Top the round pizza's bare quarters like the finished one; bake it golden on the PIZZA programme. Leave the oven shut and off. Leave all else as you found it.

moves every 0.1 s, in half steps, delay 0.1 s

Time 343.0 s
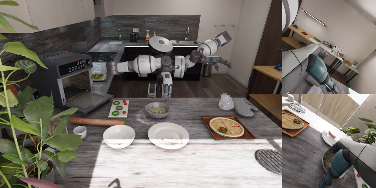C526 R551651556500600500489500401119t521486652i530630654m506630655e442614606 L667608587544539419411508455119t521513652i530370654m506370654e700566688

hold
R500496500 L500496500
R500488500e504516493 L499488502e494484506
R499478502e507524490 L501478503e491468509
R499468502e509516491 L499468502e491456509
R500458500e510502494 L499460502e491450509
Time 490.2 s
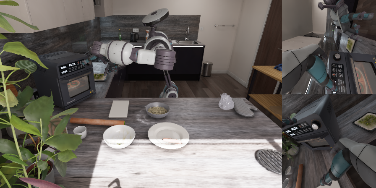C526 R434625607478560423420534549072t522495653i522621654m509554593e439641728 L396589584424557531483528406072t522505654i521379655m509445593e534568501

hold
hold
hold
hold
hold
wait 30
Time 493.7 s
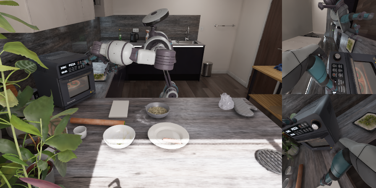C526 R434625607478560423420534549072t522495653i522621654m509554593e439641728 L396589584424557531483528406072t522505654i521379655m509445593e534568501

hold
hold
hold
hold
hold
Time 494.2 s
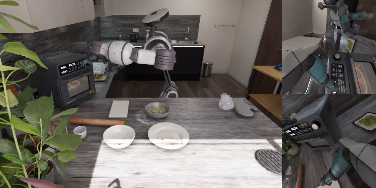C526 R434625607478560423420534549072t522495653i522621654m509554593e439641728 L396589584424557531483528406072t522505654i521379655m509445593e534568501

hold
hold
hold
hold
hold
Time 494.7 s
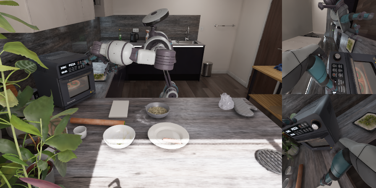C526 R434625607478560423420534549072t522495653i522621654m509554593e439641728 L396589584424557531483528406072t522505654i521379655m509445593e534568501

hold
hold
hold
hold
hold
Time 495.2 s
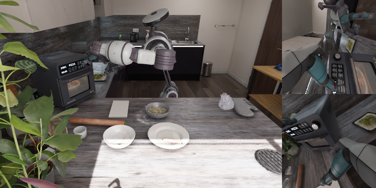C526 R434625607478560423420534549072t522495653i522621654m509554593e439641728 L396589584424557531483528406072t522505654i521379655m509445593e534568501

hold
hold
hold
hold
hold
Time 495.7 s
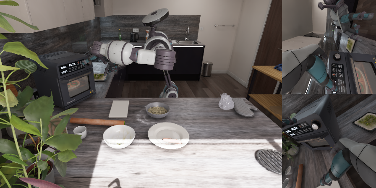C526 R434625607478560423420534549072t522495653i522621654m509554593e439641728 L396589584424557531483528406072t522505654i521379655m509445593e534568501

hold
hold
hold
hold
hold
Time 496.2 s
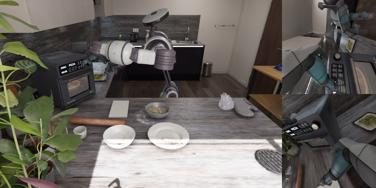C526 R434625607478560423420534549072t522495653i522621654m509554593e439641728 L396589584424557531483528406072t522505654i521379655m509445593e534568501

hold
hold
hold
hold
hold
